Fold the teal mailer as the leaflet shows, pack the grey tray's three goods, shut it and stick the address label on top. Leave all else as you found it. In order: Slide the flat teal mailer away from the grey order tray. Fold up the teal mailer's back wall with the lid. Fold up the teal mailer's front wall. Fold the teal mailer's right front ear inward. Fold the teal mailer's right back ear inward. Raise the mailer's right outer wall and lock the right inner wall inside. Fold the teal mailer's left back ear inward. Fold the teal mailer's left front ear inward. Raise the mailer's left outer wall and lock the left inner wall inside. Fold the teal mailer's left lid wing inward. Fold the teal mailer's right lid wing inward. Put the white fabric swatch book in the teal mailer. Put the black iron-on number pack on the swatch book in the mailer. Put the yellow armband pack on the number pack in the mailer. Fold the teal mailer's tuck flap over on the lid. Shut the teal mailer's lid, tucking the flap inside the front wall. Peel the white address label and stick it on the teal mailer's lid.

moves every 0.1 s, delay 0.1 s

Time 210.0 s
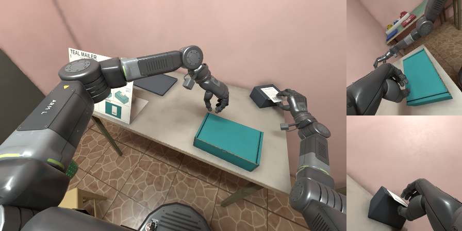C549 R638620382499553585500415553022t515528624i521564625m504566625r488564622l472567609e597607266 L542598345506600498404507527011t515466624i521440625m504440625r487440622l473438609e444553329 E514546

Rt500504500i500496500m500496500r500494500l500495500
Rt500504500i500495500m500496500r500494500l500495500
Rt500504500i500495500m500496500r500494500l500495500
Rt500504500i500495500m500496500r500494500l500495500
Rt500504500i500494500m500496500l500495500
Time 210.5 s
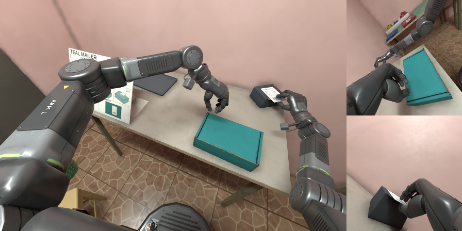C549 R638620382499553585500415553009t515535624i521557626m504560625r488555622l472559609e597607266 L542598345506600498404507527011t515466624i521440625m504440625r487440622l473438609e444553329 E514546

Rt500504500i500495500m500496500l500495500
Rt500499500i500499500m500495500
Rt500499500m500495500
Rt500502499i500497499m500501500r500498499l501498500
Rt501510497i500493498m500501499l501496500
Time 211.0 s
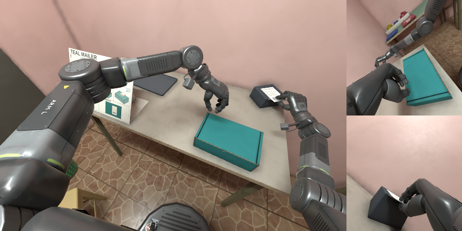C549 R638620382499553585500415553003t515536625i521554626m504554625r488552623l472553609e597607266 L542598345506600498404507527011t515466624i521440625m504440625r487440622l473438609e444553329 E514546

Rt501517495i499490497m500499499r500498499
Rt502519493i499488495m500496498r500497499
R499499500t502517494r500496498
R499495500i499488495r501495498
R498490501t502515495
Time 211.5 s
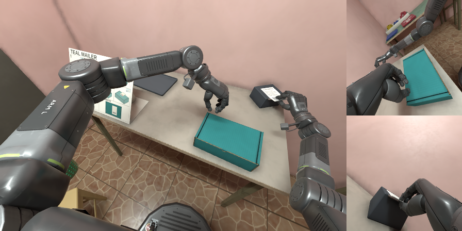C549 R638620382499553585500415553000t515540624i521552626m504554625r487552622l473549609e597607266 L542598345506600498404507527011t515466624i521440625m504440625r487440622l473438609e444553329 E514546

R498485501
R498482501i499490496
R499480501
R499477501
R499473500
